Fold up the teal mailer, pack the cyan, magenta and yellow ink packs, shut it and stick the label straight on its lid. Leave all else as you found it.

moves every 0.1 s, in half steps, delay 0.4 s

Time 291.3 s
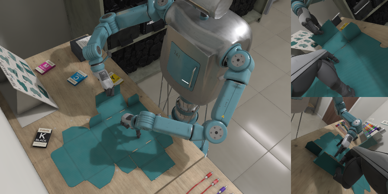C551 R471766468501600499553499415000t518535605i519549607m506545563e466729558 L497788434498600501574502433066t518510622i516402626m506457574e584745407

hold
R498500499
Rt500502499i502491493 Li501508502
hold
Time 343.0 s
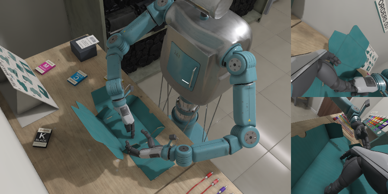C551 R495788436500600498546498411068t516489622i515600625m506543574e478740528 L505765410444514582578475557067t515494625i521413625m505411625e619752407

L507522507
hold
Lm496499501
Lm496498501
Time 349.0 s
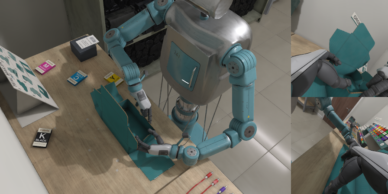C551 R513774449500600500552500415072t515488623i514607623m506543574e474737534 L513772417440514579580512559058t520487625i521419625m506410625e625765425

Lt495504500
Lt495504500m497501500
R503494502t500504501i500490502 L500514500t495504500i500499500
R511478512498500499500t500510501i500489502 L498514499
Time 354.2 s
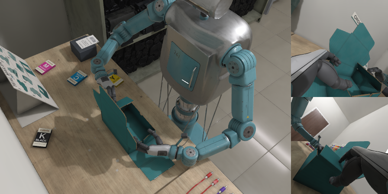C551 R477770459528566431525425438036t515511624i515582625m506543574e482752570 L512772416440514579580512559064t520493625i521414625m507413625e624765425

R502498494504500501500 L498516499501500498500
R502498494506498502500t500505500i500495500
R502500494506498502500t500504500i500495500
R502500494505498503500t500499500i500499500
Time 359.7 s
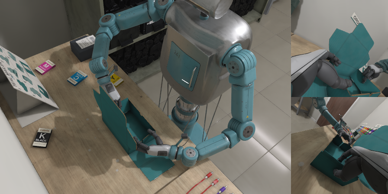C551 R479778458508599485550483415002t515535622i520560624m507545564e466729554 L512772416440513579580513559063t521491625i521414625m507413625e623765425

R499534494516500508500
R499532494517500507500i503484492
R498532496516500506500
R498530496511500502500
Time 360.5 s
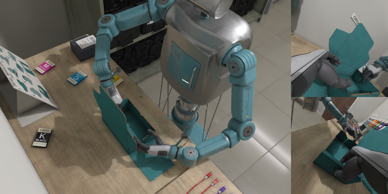C551 R480780458498600500551501414000t514534623i518552621m507545559e466726547 L512772416440513579580513559063t521490625i521414625m507412625e623765425

R498530499504500498500t503521492i501490496
R498532499506500499500t503519493i501491497
R498534499507500500500t503518494i501492497
R498536499506498502500t503517494i501493497
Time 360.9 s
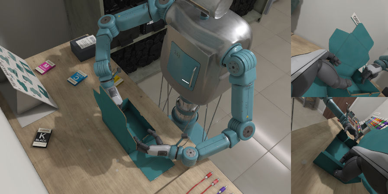C551 R480780457497600502551503414000t514534623i518551621m507545559e466725546 L512772416440513579580513559063t521491625i521414625m507412625e623765425

R498536499508498503500i500493497
R498536499511500502500t503517494i500494497
R498536499512500501500i500494498
R497536501509500501500i501495498
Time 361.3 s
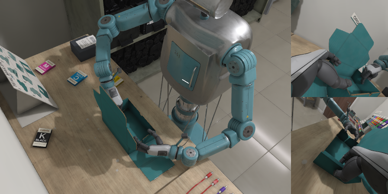C551 R480780457496600504551506414000t514533623i518551621m507545559e466725545 L512772416440513579580513559063t521491625i521414625m507412625e623765425

R497536501509500501500t503517495
R497536501511500502500
R497538501511500502500
R499536502509500501500
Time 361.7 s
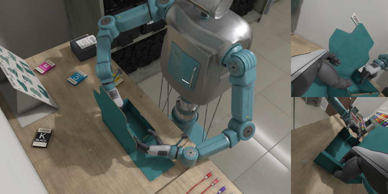C551 R480781457493599509551511415001t514532623i517551621m507545558e466724543 L512772416440513579580513559063t521491625i521414625m507412625e623765425

Ri500497499
hold
hold
R496518507497500493500t501510498i500499500m500500502 L494514501
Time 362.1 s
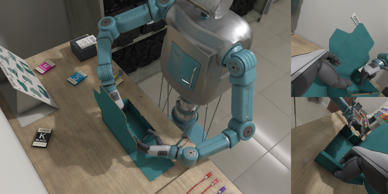C551 R480782457489598514550518415001t515530624i518549620m507545557e466723540 L512772416440513579580513559062t521491625i521414625m507412625e623765425

R493508507494500491500t500499500i501500500m500500501 L492512504
R492498509489502491500i500501500 L493512507
R491488511487502491500t500499500i500501500 L493510507
R492478509487500491500t501499500i500502500 L494508508
R494470506487500491500t501497500i500503500e493490529 L496504507
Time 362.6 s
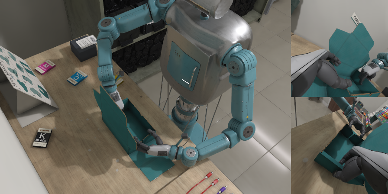C551 R480782457489598515551518416002t514530624i518550621m507545558e466723539 L512772416440513579580513559063t521491625i521414625m507413625e623765425

R496448502485504490500t501492500i499514502m500499505 L501490498
R500428500483506489500t500488500i498525503m500498508 L511472488e517482478
R511430491487510491500t500485500i498527503m499499511 L527464470t498501500
R523448479493516496500t500484500i499522501m499500508 L539468456t499502500i500499500m500499500
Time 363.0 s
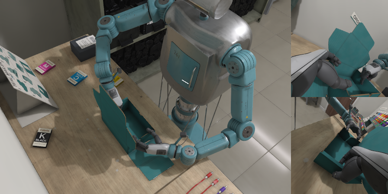C551 R479780458494600508551510415006t514528624i517553622m507545559e465724544 L511772417440514579580513559063t520491625i521414625m506413625e623765425

R534470467500520500500t500483500i499518501m500500506 L548478446497502501500
R537486462503522502500t500484500i500516500m500501504 L549486441493506500500
R532498466504520501500t500489500 L541494446484512502500
R526504472504516501500i500504500 L531498453476518503500
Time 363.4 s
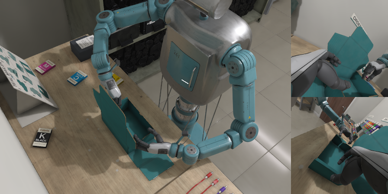C551 R480767458501600497548497412029t515516624i516577625m507543567e464720550 L513767415440514579580512559063t516492625i521414625m504413625e626762422

R516504479503512502500m500500501 L519500467469522503500
R512506486502508501500 L510502478464526503500
R508506491500504500500 L504504483460530502500
R506506492500504500500 L501504484457530503500
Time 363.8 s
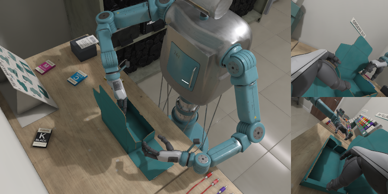C551 R487763451501600499534498406060t515496625i515598625m506544573e464718544 L523764403443518580582515555066t515493625i521413625m504412625e630758417

R506506492 L500504486456530504500
R506506492500502500500 L499506487457530503500
R504506493500504500500 L501506488457530503500
R504506493 L501504488457530503500
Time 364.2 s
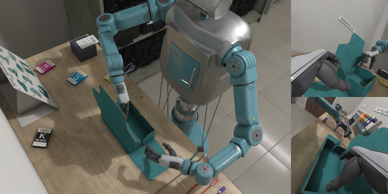C551 R490764447500600500528500404062t515494625i515599626m506544574e465718540 L527764398458538582590529533066t515493625i521413625m504412625e623754410

R507506493500502500500 L501504488459532504500
R506506492500504500500 L501506488459532504500
R506506492 L502506489457530503500
R506504492500504500500 L501506491457530503500
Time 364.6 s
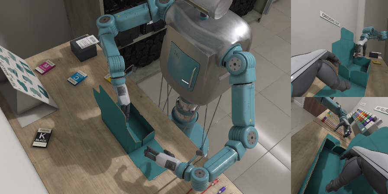C551 R491765446500600500525500403062t515494625i515599626m506544574e465719538 L527766395474562574593537502066t515493625i521413625m504412625e615749404

R507504493 L501506491456530504500
R506506492500504500500 L501506491458530506500
R506506492 L504506491459530504500
R506506492500504500500 L504508491457530503500
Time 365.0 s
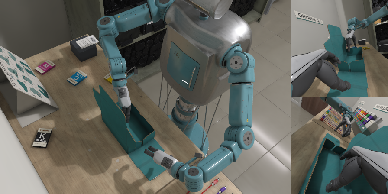C551 R492766444500600501523501403062t515494625i515599626m506544574e466720536 L528768391487582556589535470066t515493625i521413625m504412625e609743400

R504506493 L504508491457530503500
R506506494500504500500 L504508493462528503500
L503504495474518502500
hold
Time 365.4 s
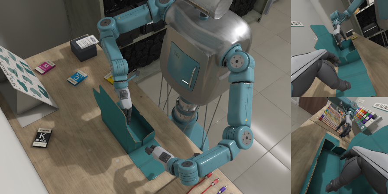C551 R493767442500600501521501402062t515494625i515599626m506544574e467720534 L529770389494595531578524442066t515493625i521413625m504412625e606740397

hold
hold
hold
hold
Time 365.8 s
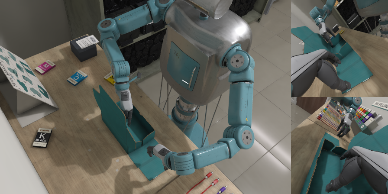C551 R494768441500600501518501402062t515494625i515599626m506544574e467721533 L530772386496600506565507425066t515493625i521413625m504412625e606737396

R502498501 L501502503
hold
L502500501
hold
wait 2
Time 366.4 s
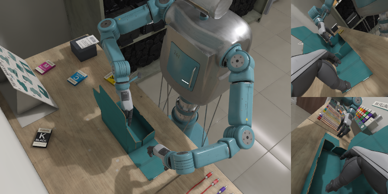C551 R494768441500600500519501402062t515494625i515599626m506544574e467721533 L530772386496600505565507424066t515493625i521413625m504412625e606737396

Lt500502500i499497500m500506499
Lt500508500i498491500m500521491
Lt500514500i496486500m501540469
Lt500515498i495487499m502535461
Lt500511498i496492498m502519463
hold
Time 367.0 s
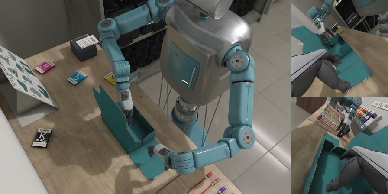C551 R494768441500600500519500402062t515494625i515599626m506544574e467721533 L530772386496600505565507425066t515495625i520411626m504417624e606738396

Li500498499
Lm500500497
R500502500 Lt500497501i500502501
R500512500e499500502 L500506500t500492502i500508502
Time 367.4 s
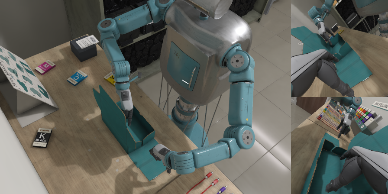C551 R494768441500600500519500402062t515494625i515599626m506544574e467721533 L530772386496600505565507425070t515511623i515396624m506456580e606738396

R500522500e501504503 L501514498t500489501i500513501
R499524502 L501518498t500488501i500514497
R499526502 L501516498t500491498i500511492
R499526502 L501516498t500491493i500511485
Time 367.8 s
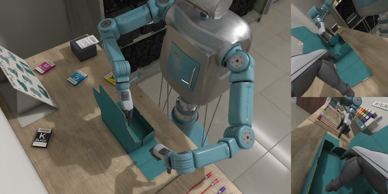C551 R495768441500600500519500402062t515494625i515599626m506544574e467721533 L530772386496600505565507425070t515511623i515396624m506457575e606738396

R500526500 L502516497t500489485i501511486
R500526500 L502516497t501489484i500503492
R500526500 L501516498t500495491i500503497
R499524502 L501516498t500495495i500502499
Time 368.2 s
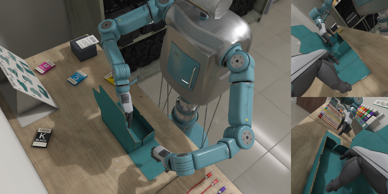C551 R494773441500600501519501402062t515494625i515599626m506544574e468723534 L530775386496600505565507425046t515496624i515415619m506457575e606738397

R499526502 L501516498t499498500m500500499
R499526502 L502516497t500491497i501508497m500500497
R500526500 L502516497t500498499i500501500m499500500
R500522500 L501514498m500500501
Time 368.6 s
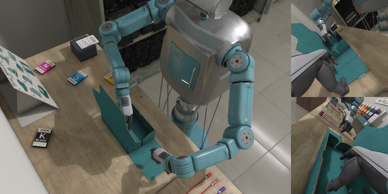C551 R494779441500600501518501402062t515494625i515599626m506544574e469726534 L531779385496600505565507425030t516485608i516423608m506457575e606739397

R500520500 L501512498
R500518500 L501512498
R500518500 L501512498i500499500
R500518500 L501512498
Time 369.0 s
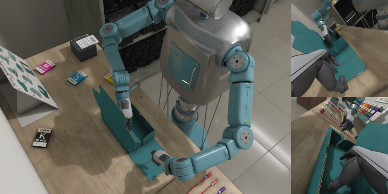C551 R494784442500600501519501402062t515494625i515599626m506544574e470728534 L531782385496600505565507425022t516479606i517427607m506457573e606740398

R500518500 L501510498
R499520502t500501500 L501512498
R499526502t500507501i500496501m500500499 L501512498
R498528503t501513502i501491502m500500497
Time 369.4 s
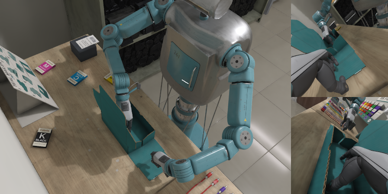C551 R494788442500600501519501402062t515494625i515599626m506544574e471730534 L531784384496600505565507425025t516481606i516425608m506457574e606741398

Rt501516503i501489502
Rt501515503i501490502m500500497
Rm500500497
Rt501515502i501490502m500500497
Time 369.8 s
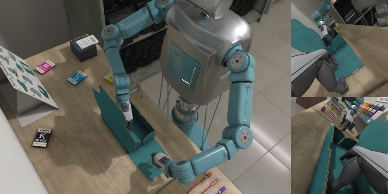C551 R494788441500600499519499402063t515492624i514598626m506544574e471731534 L532787384496600505565507425025t516481606i516425608m506457574e606742399

Rt501517502i501488502m500500497
Rt501519502i501486502m500500497 L498502496
Rm500500497 L496502495
Rt501516502i501488502m500500497 L496502495
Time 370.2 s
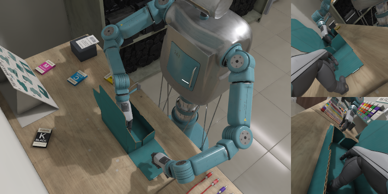C551 R494788441500600499519499402062t515493624i515597626m506544569e471731534 L532787384496600505565507425025t516481606i516425608m506457574e606742399

Rt501512502i501491502m500500497
Rt501509501i501494501m500501498
Rt500507501i500495501
R497530508500500500500t500511501i500492501
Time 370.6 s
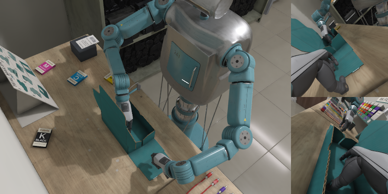C551 R494788441500600499519499402058t515496625i515595627m506544566e471731534 L532787384495600505565507425025t516481606i516425608m506457574e605742399

L497512501
R497530508 L496534502
Ri501495501 L492538504
L489522509
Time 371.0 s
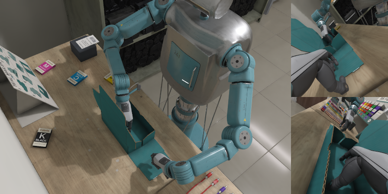C551 R494788441500600500519500402058t515496625i515594627m506545563e471731533 L532787384495600505565507425025t516481606i516425608m506457574e605742399

Rt501511502i501496501 L489500512e501498498
L492482509
Rt501510502 L491468506t501500500
Rt501511502i501494501 L488460511
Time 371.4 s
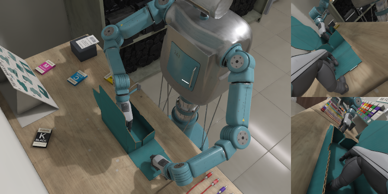C551 R494788441500600499519499402057t515496625i515592627m506545563e471731534 L531792384495600505565507425025t516481606i516425608m506457574e604743400

Rt501514502i501492501 L480452523t501499499
Rt501516501i501490501 L470446538
Rt501518501i501488501 L458450556t501497498
Rt501516501i501489501 L444464576t501496498
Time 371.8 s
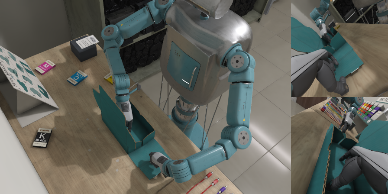C551 R494788441500600499519499402057t515496625i515593627m506545563e471731534 L530788386496600505565506425027t516483607i516425608m506457574e605742399

Rt501512501i501493501 L450476568t501496498
Rt501506501i501498500 L472482539t501497499
Rt501503501i501500500 L499482497
Rt501501500i501502499 L521486466t500501501
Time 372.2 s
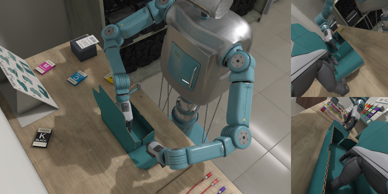C551 R494788441500600499519499402054t514499625i514591627m506545563e471731534 L524776394495600504566506425028t516484607i516425608m506457574e603740398

Rt500499500i500503499m500500502 L537506445t499502501
Rt500498500i500505500m500499503 L546526432
Rt500498500m500499504 L539528442
Rt501497499i501506499m500499504 L518516469
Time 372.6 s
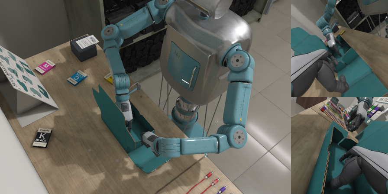C551 R494788441500600499519499402053t515500625i514591627m506545563e471731534 L520771399496600505565506424024t517480605i516425608m506457574e600741399

Rm500500504
Rt501500500i501500500m500500502
Rt501499500
Ri501500500
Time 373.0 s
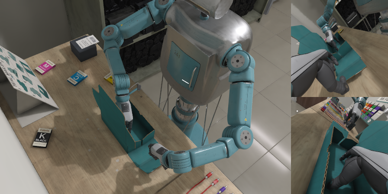C551 R495788440500600500519500402056t514499625i514595627m506544567e471731533 L529775388495600505565507425026t516482606i516425608m506457574e605739397

Rt500498500i500501500m500500501
hold
Rt500497500i500502500 L497502501
Rm500500501
hold
Rt501501500i501497500
Rt501506501i501493501m500500498
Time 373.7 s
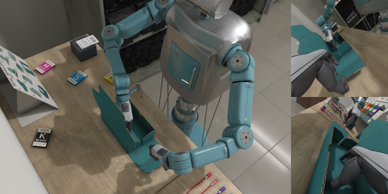C551 R494788440500600500519500402056t514499625i514596626m506544570e471731533 L529775388495600505565507425026t516482606i516425608m506457574e605739397

Rt501512501i501487501m500500497 L498506499502500501500t500497500i500503500
Rt501508501i501490502m500500497 L502530494511500509500t500495500i500505500
Rt501505500i501494501m500500497 L506552492519500515500i501505500
Rt501502500i501497500m500500497 L503550495519500515500i501505500
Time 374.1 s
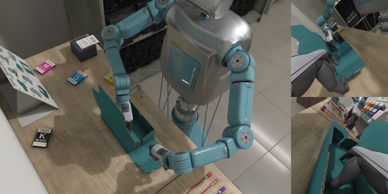C551 R494788440499600500519500402056t514499625i515597626m506544571e471731533 L529775388495600505565507425026t516482606i516425608m506457574e605739397

Rt501500500i501499500m500501498 L495530504514500512500i500505500
Rt501500500i501500500m500501500 L487504516507500507500i500505500
Rt500499500i500501500m500500502 L482486524t501497500i501505500
Rt500498500m500499503 L486484517t501496500i501505500
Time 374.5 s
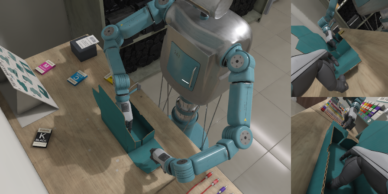C551 R494788441500600500519500402055t515499625i515595626m506544567e471731533 L529782387488598514564518426019t516477606i517430608m506457574e605741399

Ri500502500m500499503 L493492507i501505500
Rt501497500m500500503 L496498502499500497500t500502500i500505500
Li500505500
Rm500500502 L496500502498500499500t500502500i501505500
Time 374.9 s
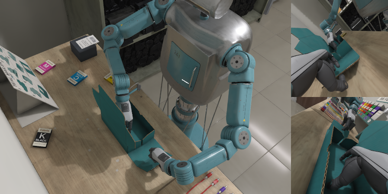C551 R494788441500600500519500402056t515499625i515595626m506544567e471731533 L527782391484597518563524426014t517475607i518436608m506457574e605744400

L496500502i501505500
Rt501500500i501499500 Li501505500
Ri501498500m500500499 L497500501498500499500i500503500
Rt501501500m500500497 Lt500497499i500501499m500500499
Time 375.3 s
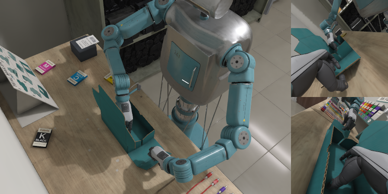C551 R494788440500600500519500402056t514499625i515596626m506544570e471731533 L526782391485597518564523426012t517476607i518442608m506457574e605744400

Rt501500500i500499501 L496500502t500494498i500502497m500500497
Rt500499500i500500501m500500499 L496498502499500497500t501492497i501505496
Lm500500497
Rt501500500i501499500m500500501 L494500501t501494499i501505499m500500497
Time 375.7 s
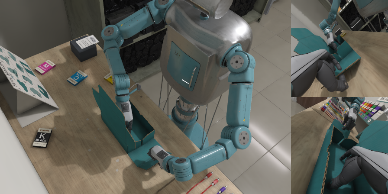C551 R494788440500600500519500402056t515499625i515596626m506543571e471731533 L526781392485598516564522426010t517476607i519447608m506457574e605744400

Rt501505500i501495500 L496500502t501495499i501505499m500500497
Rt501511501i501489501m500500498 Lt500495498i500506498m500500497
Rt501514501i501487501m500500497 Lt500494498i500507497m500500497
Rt501512502i501490501m500500497 L498502499498500499500t500494497i499508495m500500497
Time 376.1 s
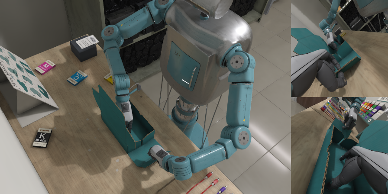C551 R494788440499600500519500402056t514499626i515596627m506543569e471731533 L526781392486598516564521426000t518469604i520450605m506456570e605744400

Rt501511501i501494500m500500497 Li498508495m500500497
Rt501509501
Rt501510501m500501498 Lm500499498
Ri500497500m500501498 L494492501498500499500
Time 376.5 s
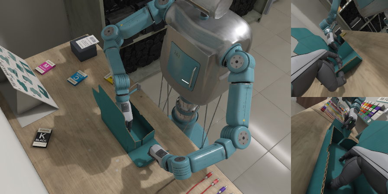C551 R494788440500600499519499402053t515499625i515589628m506544567e471731533 L526781393486598516564521426000t518466606i522450607m506456566e605744400

Rt501509501 L489476509496500495500
Rm500501499 L484464516493500493500
L482460519491500492500
L481460521491500492500e489480488
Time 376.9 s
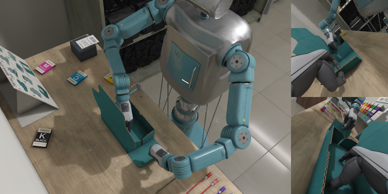C551 R494788441500600499519499402052t515499625i515588628m506544564e471731534 L526780393486598516564521426000t518466607i519450607m507456564e605744400

L479462524489500491500i502509494
Ri501498500 L475466527488498489500
L473470530488500489500
L473472533488500489500
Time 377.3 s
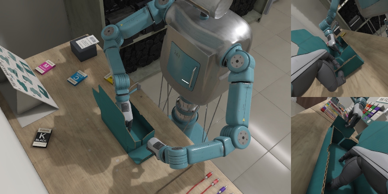C551 R494788441500600499519499402052t514499625i515588628m506545563e471731534 L523773396491599510565514425000t518465606i519450607m507455563e604742399

L472474534488500489500
L477480528489500491500
L487492513
hold
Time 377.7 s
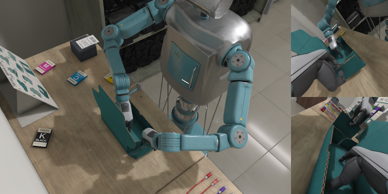C551 R494788441500600499519499402052t515499625i515588628m506545563e471731534 L519766402498600502565503424000t518465606i520451607m507455563e599738397

hold
hold
hold
hold
